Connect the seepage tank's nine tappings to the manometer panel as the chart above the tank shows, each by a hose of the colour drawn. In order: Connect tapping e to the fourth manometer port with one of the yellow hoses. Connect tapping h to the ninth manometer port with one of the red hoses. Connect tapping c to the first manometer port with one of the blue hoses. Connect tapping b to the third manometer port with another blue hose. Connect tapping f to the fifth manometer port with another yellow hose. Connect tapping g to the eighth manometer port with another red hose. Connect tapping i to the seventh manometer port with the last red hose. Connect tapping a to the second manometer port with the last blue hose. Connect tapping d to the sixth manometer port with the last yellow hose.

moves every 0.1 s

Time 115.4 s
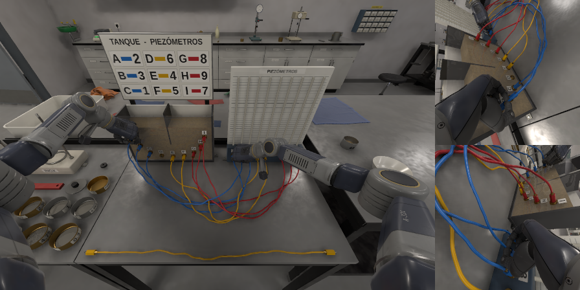C541 R527646387509587549402499518000t519538606i520548606m507545563r490543556l478542551e595582303 L406618388475590535403478486000t519462606i519447608m507456567r490459560l479460553e394568296 E500541

R504499508 L500501507t500483491i503515489m500500499r500499499
R502498502e505492499 L500499501e495493496
R502498500i505479482e505491499 L500498499t501482490i504516488l500499500
R502498498 L500497498
L500497498t501482489i503517487m500500499r500500499
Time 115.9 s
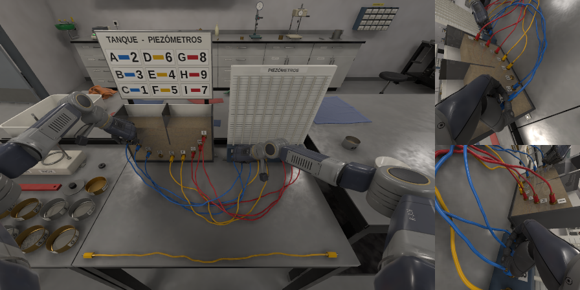C542 R527645384509587549402499519000t519538606i520549607m507545563r490543556l478542551e597579299 L406618384474590534404478486000t519462606i519447608m507456566r490458559l479459553e392566290 E500541

R502498499t503525482i505479481
L501497499t502481488i504518486
hold
Lt502481487i504519486m500500499r500499499l500500499
Lt502482488i503517487
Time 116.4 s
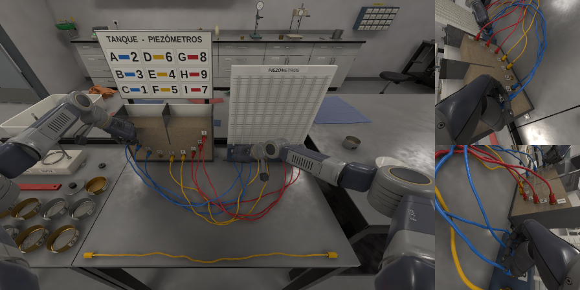C542 R527645383509587549402499519000t519538607i520549607m507545563r490543556l478542551e598579299 L406617383474591533404478485000t518460606i520449607m507456565r490458558l479459553e392565289 E500541

Lt502485491i503514490
L501499499t501487493i502512492m499500501
Lt501490495i502510494r500501501l500500501
Lt500493497i501507496m500500502r500501502l500501502
Lt500496498i500504497m500500503r500501503l500501503
Rt503524483i505480482 Lt500497498i501504497m500500502l500500502
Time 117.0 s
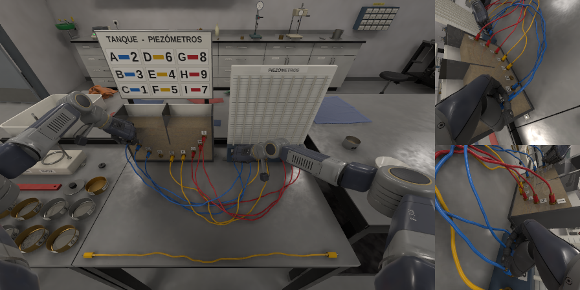C542 R527645383509587549402499519000t519538607i520549607m507545563r490543556l478542551e598579299 L406618383474591533404478485000t518461606i519448608m507456567r490459560l479460554e391565289 E500541

Rt501515490i503489490m500499503r500500503l500500502 Lt500500499i500499498m500501503r500500502l500500502
Rt500502497i500504498m500499507r500499504l501497505 Lt500505500i499493499m500501505r500500502l500500503
Rt499495500i499512501r500498508l500499506 Lt500507502i499491500m500500505l500500503
Rt499494500i499512501r500499504l500499504 Lt501507502i499492500m500500505r500500502l500500502
Rt499494501i498510501m499500506l500500502 Lt500504500i499496500m500500502r500500502l500500502
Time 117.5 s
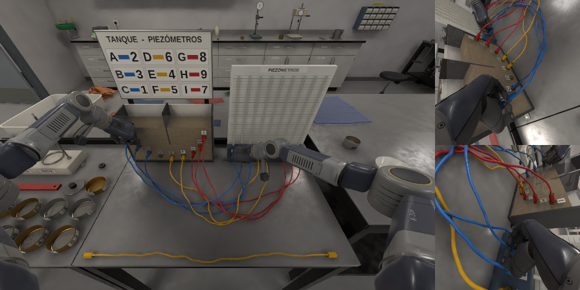C542 R528645383509587549402499519001t518535606i519558607m507544569r490541563l478540556e598579299 L405617383474591533404478485004t517467608i518439608m506457573r490459563l479460557e391565289 E500541

Rt500497500i499507500r500500502l500500502 Lm500500501l500501503
Rt500500501i499505500 Lr500500502
R500496497t500501500i499503501m500500501 L502496497l500501503
R500487491r500499502l501499502 L504486492r500501501
R505482482500502499500i500498501 L503480482499497501500l501500500
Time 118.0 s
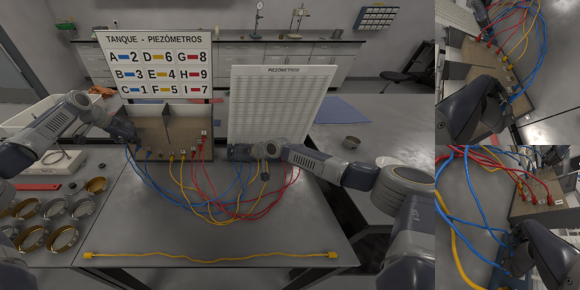C542 R528642381509587549402499519006t517533607i517565608m506544574r490541565l478540559e599577297 L406615381474591533404478485006t517469606i518437608m506457574r490459566l479461561e390564287 E500541

R514484470498505498500i500496500 L502484467498491503500l500500499
R522491460496509496500 L501495456497486504500e478484466
R527498456494515495500 L500508454496481505500
R530504455492520494500e519491481 L499517454495478505500
R532506454491523494500 L498521454496475503500
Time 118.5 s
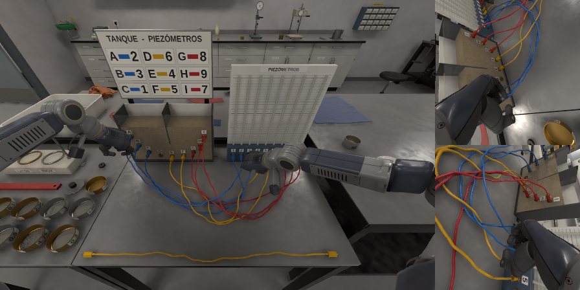C542 R540638361526589538409510540004t517533606i518562608m506543574r490540566l479539560e611563289 L406614360459589517414469460006t517469606i518437608m506457574r490460566l479461560e380556270 E500541

R534507451491526495500i500499500 L498523452497473501500
R536506449492528496500 L498523449500472501500e491487466
R536506448495529498500 L497523448503472501500e494486467
R536507447498529498500 L497523448505473502500
R536508447500528498500 L498524449507474503500
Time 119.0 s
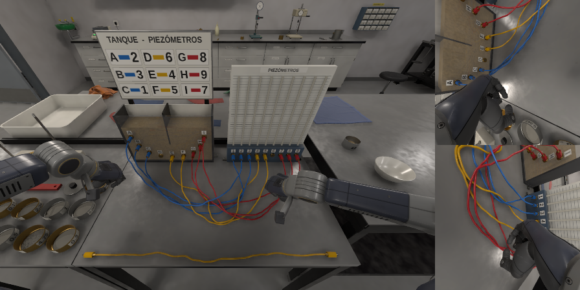C542 R561642332543590510441520578004t517533606i518561608m506543574r490540566l479539560e621567272 L403629331453588496447468421006t517469606i518437608m506457574r490460566l478461560e375550250 E500541

R536507448503528497500 L498524449510475504500
R536507448506528495500 L498524449512475505500
R534507449508527493500e506520462 L498523450512476507500
R531507452508526492500 L497522453513477509500
R527507460508525491500 L498521459513478510500e508551476
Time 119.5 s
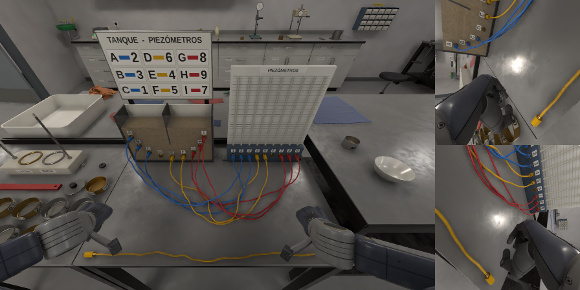C542 R580646304552585497489510599004t517533606i518561608m506543574r490540566l479539560e626578249 L402642303447584492492485401006t517469606i518437608m506457574r490460566l478461560e374569229 E500541

R522508467508523490500 L499519467511479510500e505538496
R516510476506517491500 L499517477508485508500e503522512
R510511485503511493500 L499515486505491506500e500512515
R505508492 L498509493e500505511
L499503497500498501500
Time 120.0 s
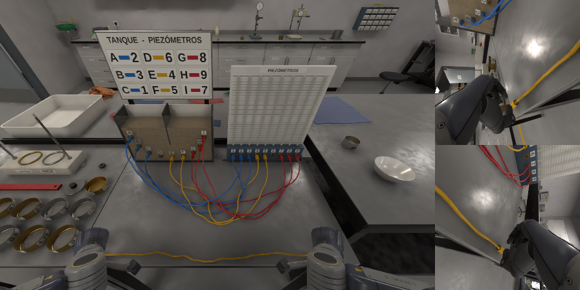C542 R588650292560579490517500599004t517533606i518561608m506543574r490540566l479539560e624588245 L402650292439579490516500401006t517469606i518437608m506457574r490460566l479461560e375581230 E500541

R500500498500501499500 L499500499
hold
hold
hold
hold
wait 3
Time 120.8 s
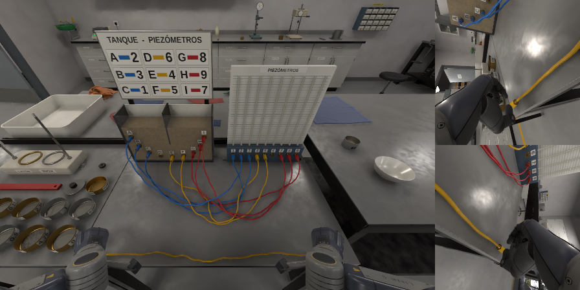C542 R588650292561579489518500598004t517533606i518561608m506543574r490540566l479539560e623589246 L401650292439579489517500402006t517469606i518437608m506457574r490460566l478461560e375581231 E500541

R501507500t500498500i500501499 L499507499
R501514500499500501500 L499514499
R500516499 L499514499
R500513499i500501500 L500512499
R500508499e497507495 L501509499
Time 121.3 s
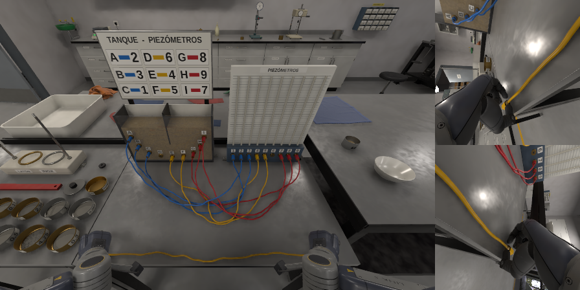C542 R588657292560579489518501598006t517532606i518562607m506543574r490540566l479539560e623591246 L401657292439579489517499402006t517469606i518437608m506457574r490460566l478461560e376584231 E500541

R500504499e497507492 L500505499
R500503499
R500502499500500500500i500500501 Li500500501
hold
Rt501500501
Rt501504501i500497501 Lt500496501i500503501
Ri500496501 Li500504501
